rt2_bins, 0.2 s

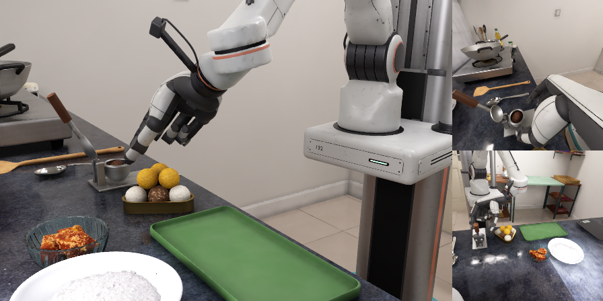R 669 -115 69, 49 -38 -78, -63 -78 -1, 40, tips 21 24 176, 21 109 178, 9 62 106, -14 57 94, -31 56 84. Camera 1132 618 309, -66 -70 -28, -73 69 0

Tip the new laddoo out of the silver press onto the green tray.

0 128 128 128 128 128 128 181 128 128 128 128 128 128 128 128 128 128 128 128 128 128 128
